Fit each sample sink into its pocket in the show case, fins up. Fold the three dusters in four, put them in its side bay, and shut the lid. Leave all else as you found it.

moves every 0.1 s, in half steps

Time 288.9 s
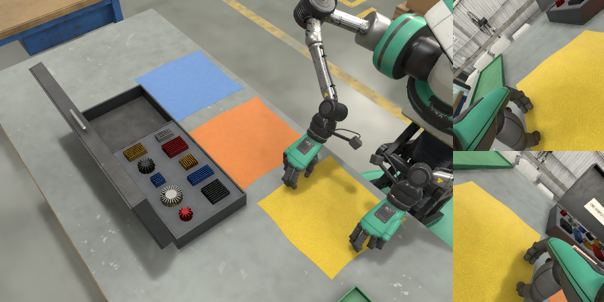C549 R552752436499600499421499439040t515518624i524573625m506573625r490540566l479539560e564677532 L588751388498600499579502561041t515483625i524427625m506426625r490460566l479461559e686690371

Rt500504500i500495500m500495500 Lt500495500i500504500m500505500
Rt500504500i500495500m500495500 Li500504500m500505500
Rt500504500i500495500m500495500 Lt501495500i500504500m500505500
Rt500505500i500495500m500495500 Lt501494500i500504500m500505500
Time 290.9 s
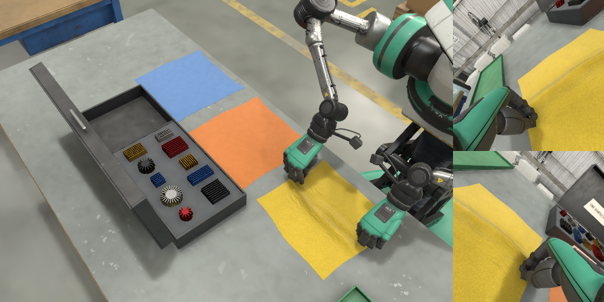C549 R552752436499600499421498439000t515539626i524547625m507548626r490540566l479539560e564677532 L588751388498600499579503561000t515459626i525451625m506452626r490460566l479461559e686690371

Rt500507499i500499500 Lt502479491i497508497m499510494r500500498l500500498
R497506501t502517493i497494497m499493496r500501498l500500498 L499506497t504468483i495514493m498515490r500500497
Rt503530486i495488494m498487492r500500497 Lt504466481i494516492m497516489r500500497l501500497
Rt505538481i494484492m497483489r500500497l501500497 Lt503467482m497515490r500500497
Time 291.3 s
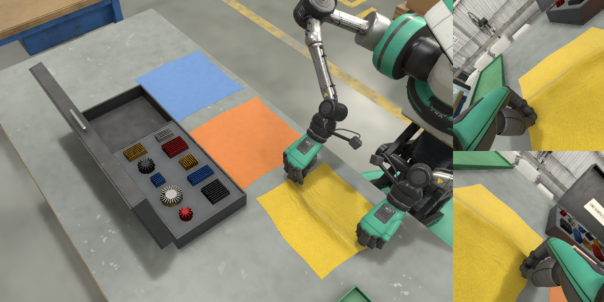C549 R551752436499600499421498439000t515543625i524548625m506547625r490540564l479539558e564677532 L588752388498600499579503561000t516455624i524451625m506454624r490460563l479461557e687691371

R500504500r500500497 Lr500500497l501499498
Rr500500497l501501497 Lr500500497l500500498
Rr500500497 L500504500r500500497l500500498
R500504500r500500497l500500498 Li493514493l500500498
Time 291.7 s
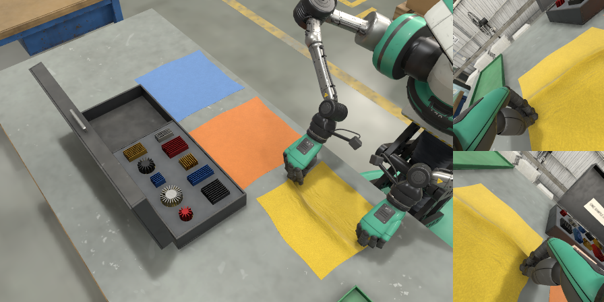C549 R552752436498600499421498439000t515546624i524549625m506546625r491540561l479540555e564677532 L588752388498600499579503561000t516453623i526452625m506454625r490460559l479460554e687691371

R500506500r500500497l500500498 L500506500r500499498l500499498
Rl500500498 Ll500499498
Rr499501498l500501498 Lr499499498
Rl500501498 Li493513494r499499499l500499499
Rr500501499 Ll500499499
Rr500501499l500501499 Lr500498499
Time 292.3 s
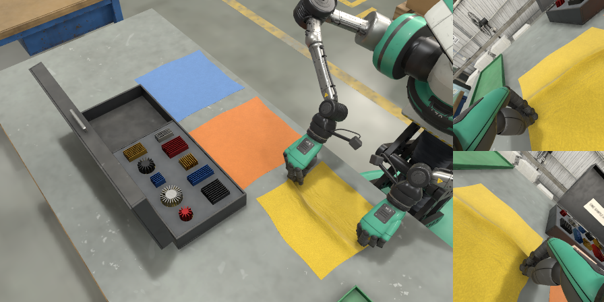C549 R552752436498600499421498439000t515546624i524549625m506546625r490541557l478541551e564677532 L588752388498600499579503561000t516453623i525451625m506454625r490458556l478458551e686691371

Li494515493
Rr500501499
Rr500502499
L501504498t504471484i495516492
hold
hold
hold
hold
hold
Rt504532483
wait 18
R498502499t504530484i494484492m499487491 L501500498t504472485i496516492m498513491
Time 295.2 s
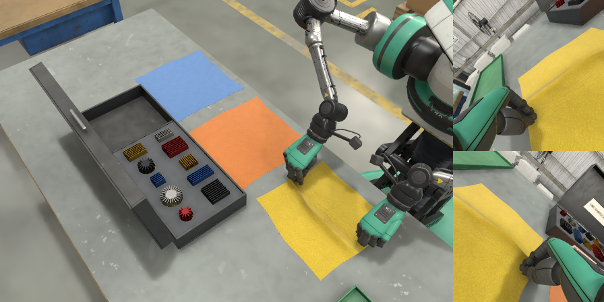C549 R552752436498600499421498439000t515546624i524549625m506546625r490543556l478542551e564677532 L588752388497600499579503561000t515453623i523450625m506454625r490457556l478458551e687691371

R498496499t502513494i499498499m500501498r500498502l500499501 L499494497501500498500t502490494i499502498m500499497r500501502l500501501
R500488500t500484501i501516501m501519501r500498504l500499503 L498484499t500517501i502483501m501482501r500501504l500501503
R500480500501500498500t500471501i500531501m501534503r500498509l501498507 L499476502501500498500t500532502i501472500m502468501r500502509l501502507
R500476500i499526500m501528502l501498507 L502474501501500496500t499532503m501471502l501502507
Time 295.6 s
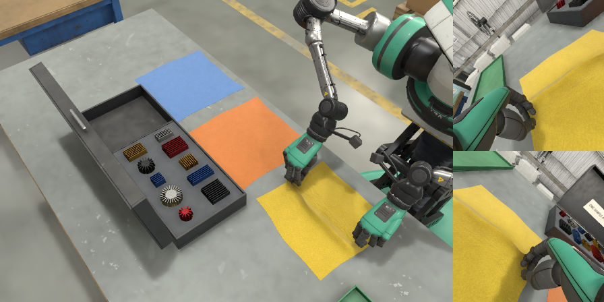C549 R551750435499600499421499439015t516534625i525564627m506565626r490541561l478540555e565676533 L587749388499600499579502561016t516466624i525434626m507436625r490459561l478460555e687690371

R500478500t499479500i498516499m500515499 L500474500t499520500i499486499m499483500
R500478500501500498500r500500502 L496476499501500498500r500500502
R498478499t500495499 L493480497
R498480499 L489484496501500498500i500499500
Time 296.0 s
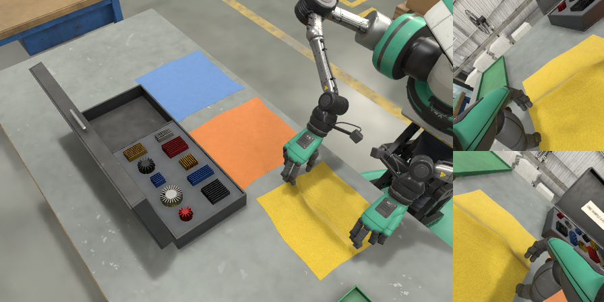C549 R551745435500600500421500439051t515514625i523580626m506580625r490540566l479539559e565674534 L587744388500600500579500561051t515486624i524420625m506419625r490459566l479461559e686688372

R497484497503500499500 L488488493
R493488491 L484492491
R492494488 L482498491
R493504491 L484504491
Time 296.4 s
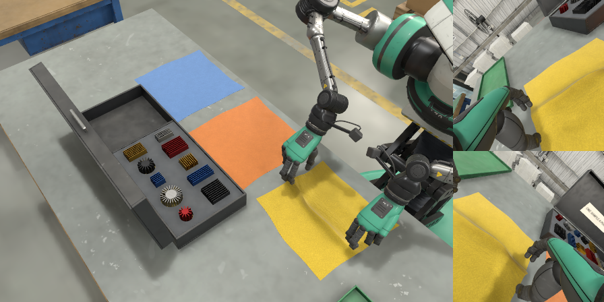C549 R550743434501600501421501439051t515514624i523580626m506580625r490540566l479539559e566673532 L584742386501600500579499561052t515486624i524420625m506419625r490459566l479461559e684688372

R495512496 L486508492
R498518499e493516497 L491514494e490498503
R500522500e490522498 L496518499
R500522500e489524500 L498520499500500500500
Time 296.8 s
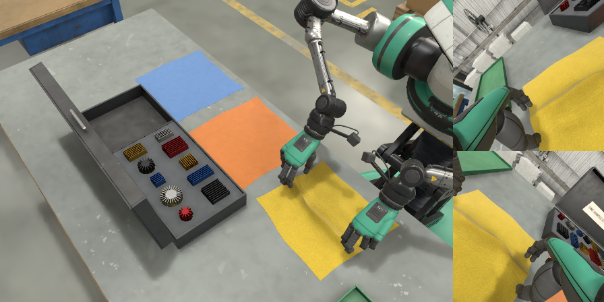C549 R549747433501600501421501439051t515514624i523580626m506580625r490540566l479539559e564676531 L581745385501600500579499561052t515486624i524420625m506419625r490459566l479461559e682688373

R500520500e491520501 L500522500
R500520500 L502524501
R500516500 L501520503
R500512500 L500514500
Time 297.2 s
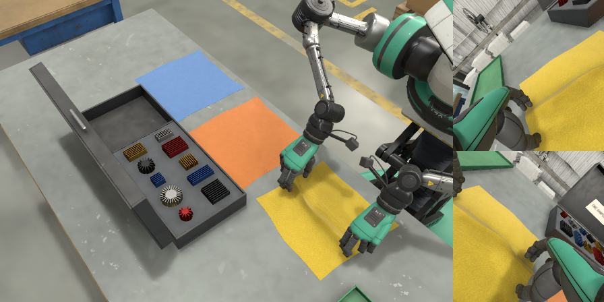C549 R549751433501600501421501439051t515514624i523580626m506580625r490540566l479539559e563679531 L581750385501600501579499561052t515486624i524420625m506419625r490459566l479461559e681689372

R502508501 L500510500
hold
hold
hold
R500502500 L500500500
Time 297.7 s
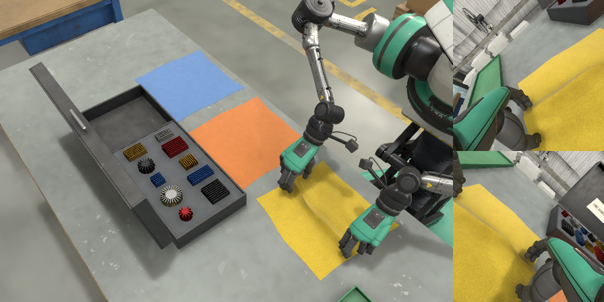C549 R549752433501600501421501439051t515514624i523580626m506580625r490540566l479539559e563679531 L581751385501600501579499561052t515486624i524420625m506419625r490459566l479461559e681690372

R500504500 L500504500
R500506500 L500506500
R500508500 L500508500
R499510502m500501500 L502508501
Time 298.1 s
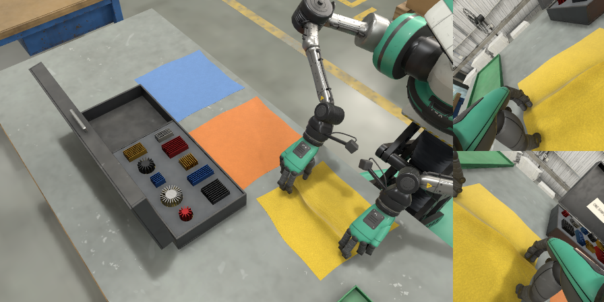C549 R549752433500600500421500439051t515513624i523580626m506580625r490540566l479539559e563680530 L581751385501600500579499561052t515486624i524420625m506420625r490459566l479461559e681690372

R499510502
L500510500
Lm500501500
hold
R500510500i501500500m500501501 L500508500501500496500
Rt500499501
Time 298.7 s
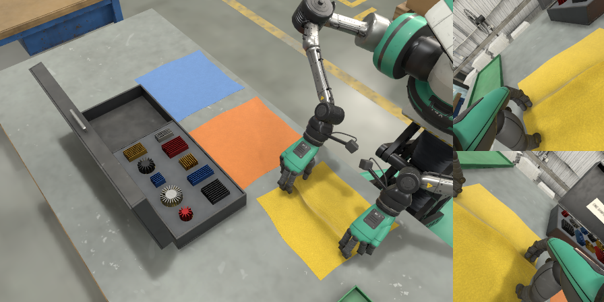C549 R549752433500600500421500439051t515514624i524580625m506580625r490540566l479539559e563680530 L581752385500600500579500561052t515486624i524420625m506420625r490459566l479461559e681690372

Rm500502501
Ri500501500
Rt500499500
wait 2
L500510500501500498500m501500501
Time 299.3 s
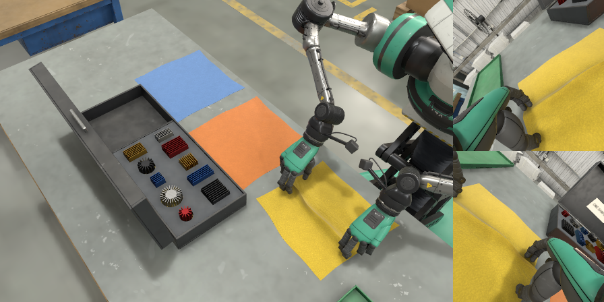C549 R549752433500600500421501439051t515514624i524581625m506580625r490540566l479539559e563680530 L581752385500600500579500561052t515486624i524420625m506420625r490459566l479461559e681690372

L500510500500500500500
R499510502
Rm500503501
hold
Rt500498500 L500508500
hold
Ri500499500 Lt501501501
R500508500
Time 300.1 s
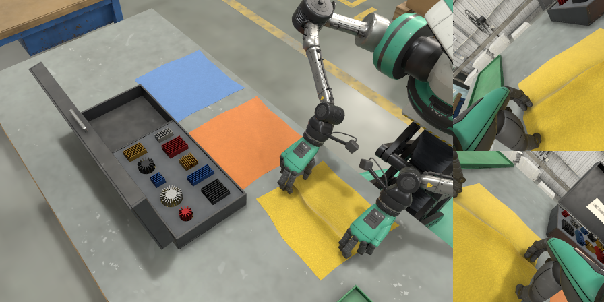C549 R549752433500600500421500439052t515513624i524580625m506580625r490540566l479539559e563680530 L581751385500600500579501561052t515486624i524420625m507420626r490459566l479461559e681690372

Lm499499500
L500510500
hold
Rm500503501
Rt500505500i500495500m500496500 Lt500495500i500505500m500505500
R499510502m500495500
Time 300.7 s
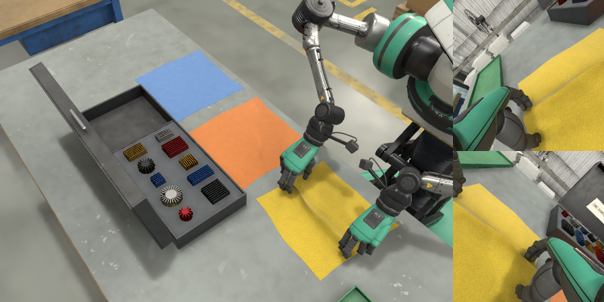C549 R549752433500600500421500439051t515513624i524579625m506580625r490540566l479539559e563680530 L581751385500600500579500561051t515486625i524421625m506421625r490459566l479461559e681690372

Ri500495500 Li500505500m500505500
Rt500505500i500495500m500495500 L501508498t500495500i500505500m500505500
R498510499501500498500i500495500m500495500 Lt501495500i500505500m500505500
Rt500505500i500495500m500495500 L501510498t500495500i500505500m500505500
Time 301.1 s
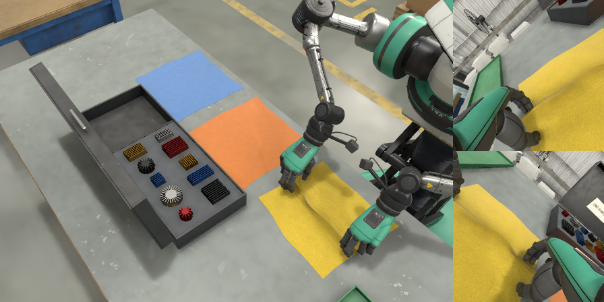C549 R549752433501600500421501439040t515517624i524573625m506573625r490540566l479539559e563680530 L581751385500600500579500561040t515482625i524427625m506428625r490459566l479461559e681690372

Rt500505500i500494500m500496500 Lt500494500i500505500m500505500
Rt500505500i500495500m500496500 Li500505500m500505500
Rt500505500i500494500m500496500 Lt501494499i500505500m500505500
Rt500505500i500494500m500496500 L499508497t501493499i500505500m500505500
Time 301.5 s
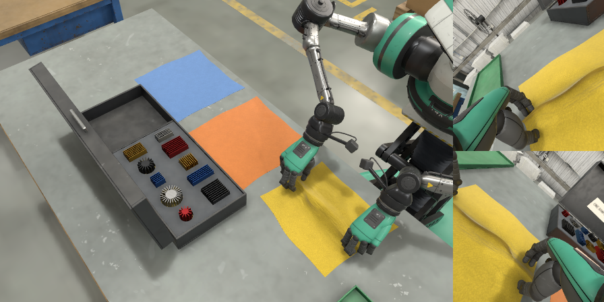C549 R550752433501600500421501439031t514521625i524566626m506568625r490540566l479539559e563680530 L582751385500600500579500561030t514478625i524433625m506434625r490459566l479461559e681690372

Rt501506500i500494500m500496500 Li500505500m500505500
Rt501506500i500494500m500496500 L500510500t500496500i500505500m500505500
R499510502t501506500i500494500m500496500 Lt500496500i500505500m500505500
Rt500506500i500494500m500496500 Lt500496500i500505500m500505500
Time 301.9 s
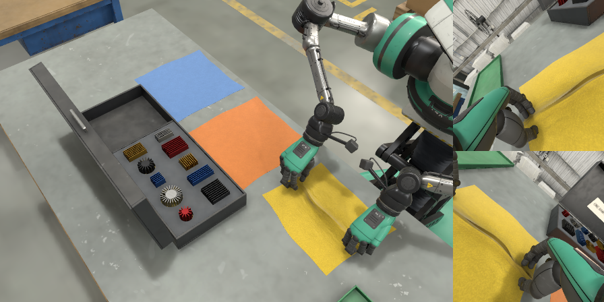C549 R550752433501600500421501439019t515526625i524559626m506562625r490540566l479539559e563680530 L581751385500600500579500561018t515472624i524439625m506440625r490459566l479461559e681691372

Rt500506500i500494500m500496501 Lt500496500i500505500m500505500
Rt500506500i499494500m500496501 Lt500496500i500505500m500505500
Rt500507500i499494500m500495500 Lt500495500i500505500m500505500
Rt500507500i500494499m500495500 Lt500495500i500505500m500505500
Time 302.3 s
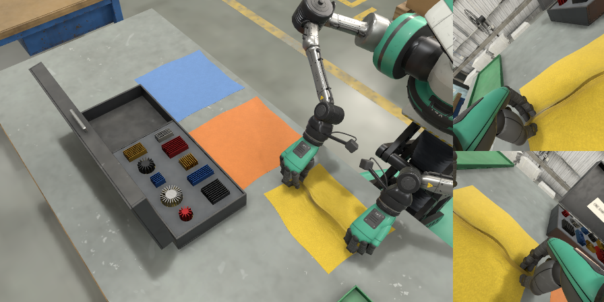C549 R549752433501600500421501439008t515532625i524552626m506557626r490540566l479539559e563680530 L581751385500600500579500561007t515468624i524446625m506447625r490459566l479461559e681691372

Rt500508499i500495498m500494499 Lt500495500i500505500m500505500
R497510501t500503499i500497499m500494500 Lt500495500i500505500m500505500
Rm500495500 Lt500494500i500505499
Rm500495500 Lt501492498i498505498m500503498
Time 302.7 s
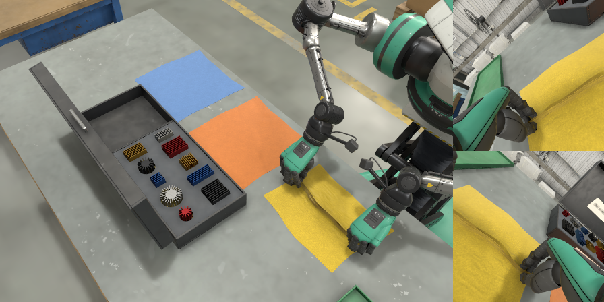C549 R549752433501600500421501439001t515534625i524549625m506550626r490540566l479539559e563680530 L581751385500600500579500561001t515466625i525450626m506451626r490459566l479461559e681691372

Rt501511497i498497499m500497498 Lt502478492i496511495m499510494r500500498l500499498
Rt502524492i496491496m499492495r500500497l500501498 Lt504467485i494517493m498516491r500500497l501500497
Rt504535484i495485493m498487491l501500497 Lt505463482i494519491m498518489r500500497l501500497
Rt505537482i495483492m498485490r500500497l501500497 Lr500500497l501499497
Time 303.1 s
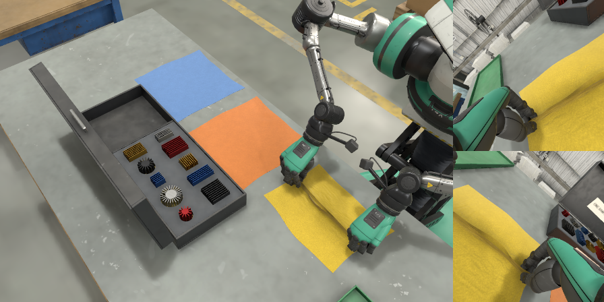C549 R550752433501600500421501439000t514535625i523549625m506550625r490540564l479539558e563680530 L581751385500600500579500561000t515465625i524451625m506451626r490459563l479461557e681691372

Rt505536483r500500497l501500498 Lr500500497l501500498
Rl500500498 Lr500500497l500500498
R498506499r500500497l500500498 L501508498r500500497l500500498
R498498499l500500498 L501500498l500500498
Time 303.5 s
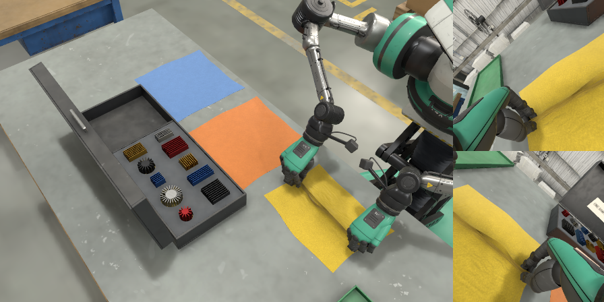C549 R549752433501600501421501439000t515536625i523549625m507550625r491540560l479539555e563680530 L581751385500600500579500561000t515465625i524451625m506451626r490460560l479460554e681691372

R498486499r500500497l500501498 L499490497r500499497l500499498
R496470499499500502500l500501498 L499472497
R495456496r499501498 L499458497
R491454494499500504500l500501499 L495454496r499499499l500499499
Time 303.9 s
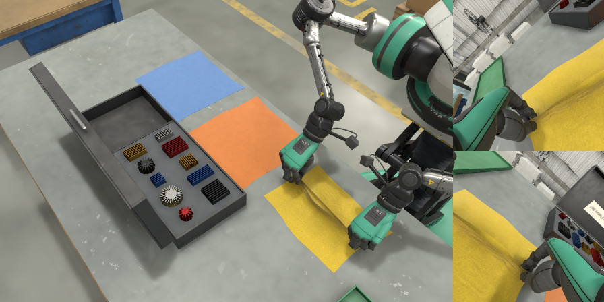C549 R548747432500600500421501439000t515536625i523549625m507551625r490540558l479540552e564677531 L581746385500600500579500561000t515465625i524451625m506451626r490459557l479460552e682689372

R489456491r500501499l500501499 L492456493
R486458488499500502500r500501499 L489458491497500501500r500499499
R486458488497500501500l500501499 L489458489r500499499l500499500
R486458488497500503500r500501499 L489458489497500503500e496480505
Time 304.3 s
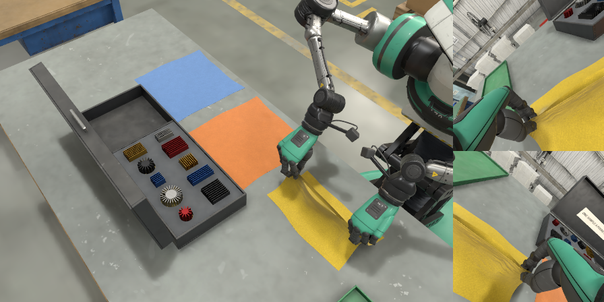C549 R546737430499600499421498439000t515536625i523549625m507551625r490542556l478541551e565674531 L579737383500600499579501561000t515465625i524451625m506451626r490458556l478458551e681686373

R486458488r500502499 L489456489
R484460487499500502500 L489458489499500502500
R483460484499500504500 L487460488499500502500
R481462484 L484464487497500503500
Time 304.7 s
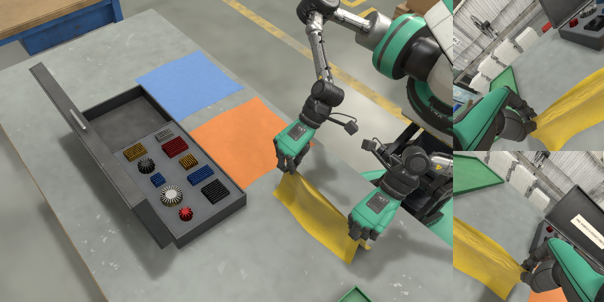C549 R542729427497600498421496439000t515536625i523549625m507551625r490543556l478542551e566672529 L576728380498600498579503561000t515465625i524451625m506451626r490457556l478458551e680683375

R479466483497500501500 L483466484
R476470479497500501500 L480468481499500502500
R474472479499498504500 L476470479499500504500
R470474477e499504476 L474474479
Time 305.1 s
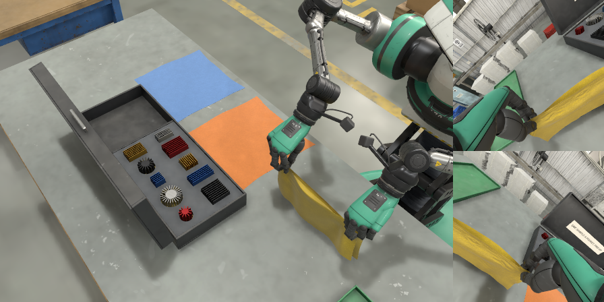C549 R537722423495600497421494439000t515536625i523549625m507551625r490543556l478542551e567671525 L571721376496600496579505561000t515465625i524451625m506451626r490457556l478458551e677682376

R471476475497500503500e496510477 L474476479497500503500
R472480478e490524477 L474480479
R475482481e482544480 L477482482
R480486485499500502500e480552481 L482486486499500502500
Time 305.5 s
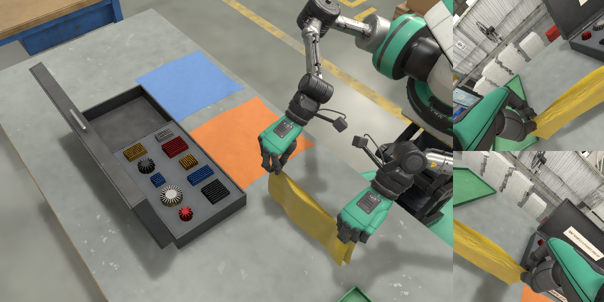C549 R531717417494600495421493439000t515536625i523549625m507551625r490543556l478542551e565676520 L566716372495600495579507561000t515465625i524451625m506451626r490457556l478458551e672681378

R487490490e483546484 L489490491
R494494498e491526494 L495494496
Re496510499
R500500500
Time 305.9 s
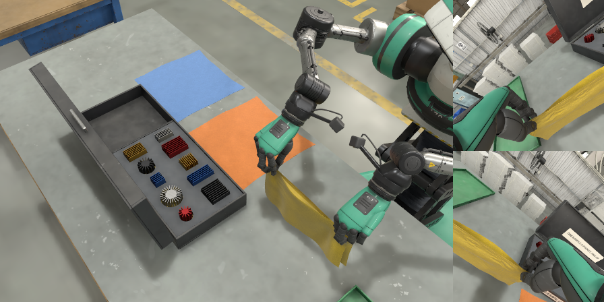C549 R529716416493600495422492439000t515536625i523549625m507551625r490543556l478542551e563683518 L564715371494600495579508561000t515465625i524451625m506451626r490457556l478458551e671681379

hold
hold
hold
hold
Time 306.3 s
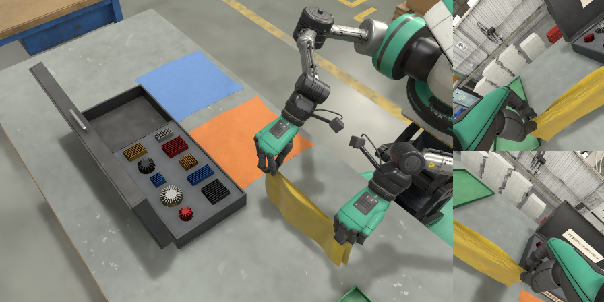C549 R529716416493600495422492439000t515536625i523549625m507551625r490543556l478542551e563683518 L564715371494600495579508561000t515465625i524451625m506451626r490457556l478458551e671681379

hold
hold
hold
hold
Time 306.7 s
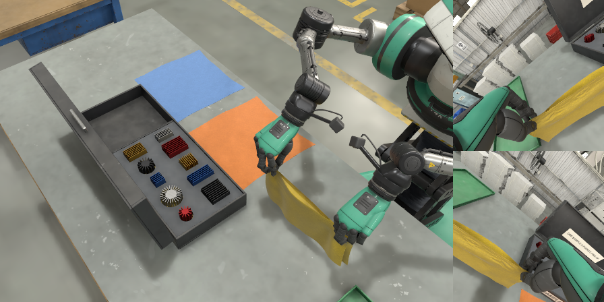C549 R529716416493600495422492439000t515536625i523549625m507551625r490543556l478542551e563683518 L564715371494600495579508561000t515465625i524451625m506451626r490457556l478458551e671681379

hold
hold
hold
hold
R502502501 L502500501
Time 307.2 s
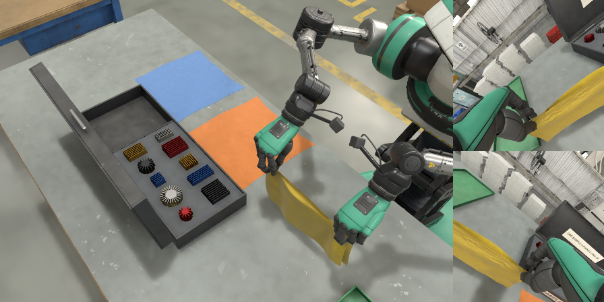C549 R529716416493600495422492439000t515536625i523549625m507551625r490543556l478542551e563683518 L564715371494600495579508561000t515465625i524451625m506451626r490457556l478458551e671681379

R501508503 L504508501499500502500
R503516503499500502500 L506516502
R507526505497502503500 L507526505497500501500e513502494
R510534508497502503500 L510534508497500503500
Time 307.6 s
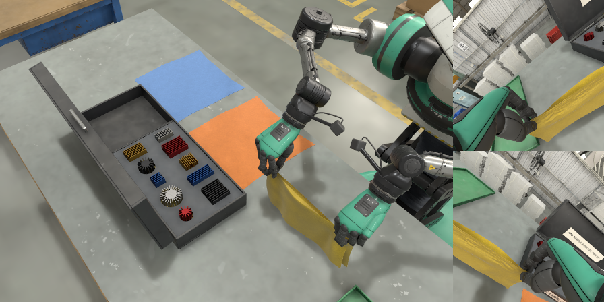C549 R530719416492600494421490439000t515536625i523549625m507551625r490543556l478542551e562684519 L565719371493600494579509561000t515465625i524451625m506451626r490457556l478458551e672681378

R514534514496500505500 L516532513495500507500
R521532517496500505500 L522530515495500507500
R525524519495500507500 L525524519494500509500
R528520522494500509500 L528522522494500509500
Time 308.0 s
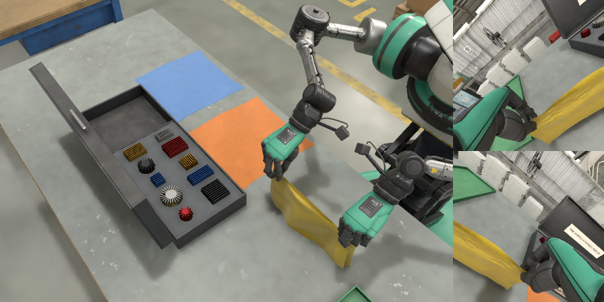C549 R533726420488599491422485440000t515536625i523549625m507551625r490543556l478542551e561685525 L569725374488599490578516561000t515465625i524451625m506451626r490457556l478458551e678683375

R530520523492500510500e499494534 L530522523494500509500
R530522523493500508500e502494533 L530522523493500508500
R530522523494500509500 L530522523493500508500
R528526522495500507500 L528524522494500509500e525506493
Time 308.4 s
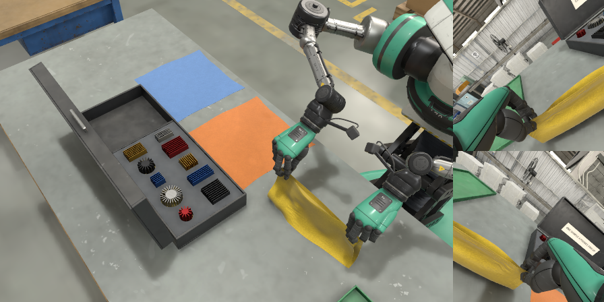C549 R540731424481597486423476441000t515536625i523549625m507551625r490543556l478542551e561685532 L575730379481597485576524560000t515465625i524451625m506452626r490457556l478458551e684686373

R526524521495500507500 L527524519495500507500
R526524521494500509500 L527524519493502506500
R528524522494500509500e501502518 L528526522493500506500
R528526522495500507500e504492517 L528526522494500509500
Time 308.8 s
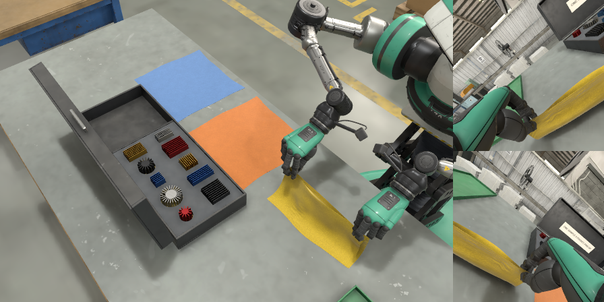C549 R545736429476595481425469442000t515536625i523549625m507551625r490543556l478542551e561687537 L581735383476595481575531558000t515465625i524451625m506452626r490457556l478458551e689688371

R528524522495500507500 L528524522494500509500
R528524522494500509500 L529526520495500507500
R526524521494500509500 L526524521493500506500
R527526519495500507500e497504507 L526524521493500508500
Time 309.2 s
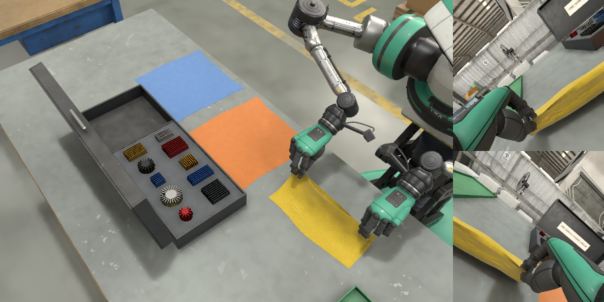C549 R551741433470593477427462443000t515536625i523548625m507551625r490543556l478542551e561688540 L586741388470593477573538557000t515465625i523451625m506452626r490457556l478458551e692691370

R526526521495500507500e500498504 L528526522494500509500
R528526522494500509500e499500504 L529526520495500507500
R525524519495500507500 L525522519495500507500e508508497
R522520515496500505500 L519520516495500507500
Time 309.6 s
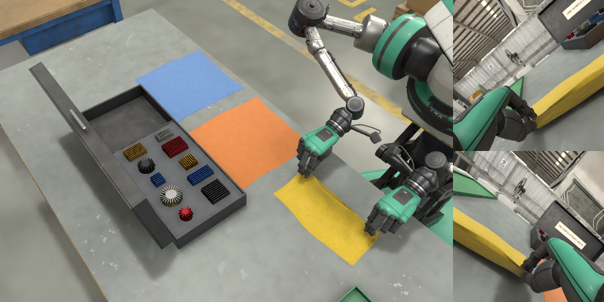C549 R556747437465590473429456445000t515536625i523548625m507550625r490543556l478542551e561688540 L592746392465590473571544555000t515465625i523451625m506452625r490457556l478458551e694694369

R516514513496500505500 L514514512496500505500
R511510509 L511512509497500501500
R505504504 L507504505
hold
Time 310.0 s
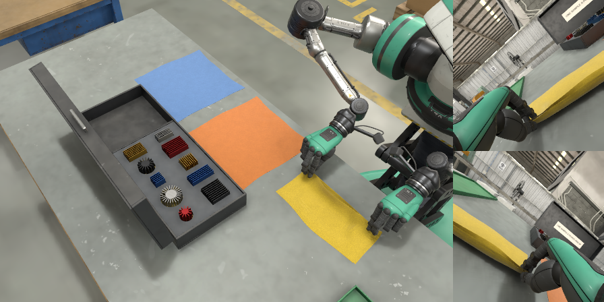C549 R559749439463588472430453446000t515536625i523548625m507550625r490543556l478542551e561690541 L594748394463588471570547554000t515465625i523451625m506452625r490457556l478458551e694695369

hold
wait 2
R500500500499500502500t504533485i496486493m498487492r500499501l500500501 Lt504467485i495515493m499514491r500500501l500501501
Rt502518493i499498498m499498496r500497503l500500503 Lt502482493i499503498m500502496r500502503l501502503
Rt501499499i500511501m500510500r500497505l500499505 Lt500500498i499489500m501487500r500502505l501502506
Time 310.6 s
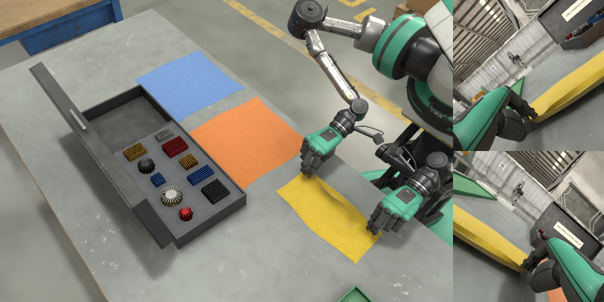C549 R559749439462588471430453446000t515537624i524550625m506552625r490542557l478542552e561690541 L594748394463588471570547554000t516465625i526451625m506451625r490458557l478459552e694695369

Rt500492500i501515501m501514500r500498509l501498504 Lt499507499i499484501m501484500r500502508l501502507
Rt500488501i500516500m500513501l500499503 Lt499510500i500484500m500485500
Rt500492501i500508500m500506501r500501504 Lt499508501i500492500m500493500r500500504
Rr500501501l500500502 Lt500502500l500500501
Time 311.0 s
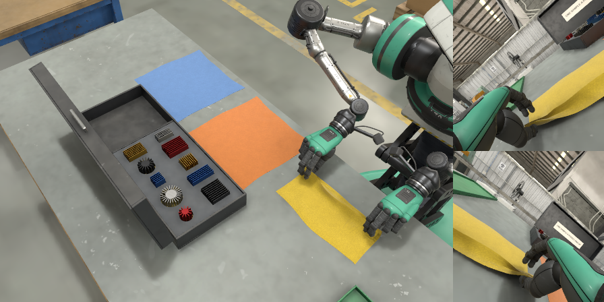C549 R559749439462588471430453446023t515528624i524566626m506566625r490540566l478540557e561690541 L594748394463588471570547554023t515472624i524434626m506434625r490460565l479461559e694695369

Ri500499500 Li499501500
Rt500501500 Lm500501500
Rl501499502 Lt500500501i500501500
Rl500500501
Rl500499501
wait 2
R511492509501500498500t500495500i500505500m500505500l501500500 L510492508t500505500i500495500m500495501
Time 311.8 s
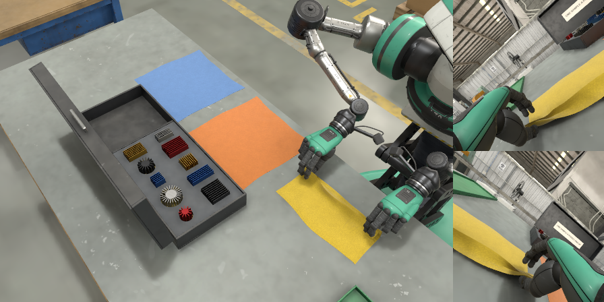C549 R559749439462588471430453446022t515528625i524566626m506566626r490541566l478539559e561690541 L594748394463588471570547554022t515472625i524435625m506435625r490460566l478461560e694695369

R520482515502498494500t500489500i500510500m500510500 L520484515503502497500t500511500i500489500m500489501
R521468517506494491500t500486500i500514500m500513500 L521470517505506493500t500514500i500486500m500486500
R518460514510490491500 L516460513506510490500
R509454506513486490500 L508456507508514486500
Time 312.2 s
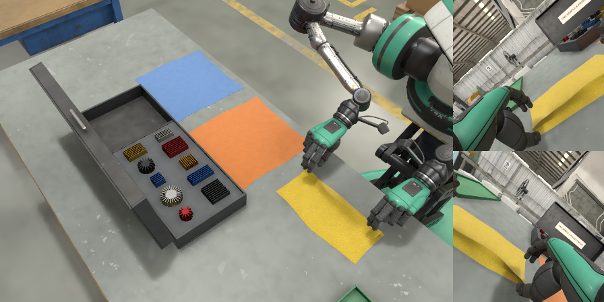C549 R563744442468591474430459441049t515515625i524579626m506579626r490541566l479539559e563687546 L598743397466591475574542553049t515485625i524421626m507421625r490460566l478461560e699693369

R498454499513482488500 L498456499509518484500e528472505
R493452495513480488500 L493454495509520482500
R493452495513480488500e512486524 L493452497509520484500
R493452495513480488500e508492516 L493454497509520484500
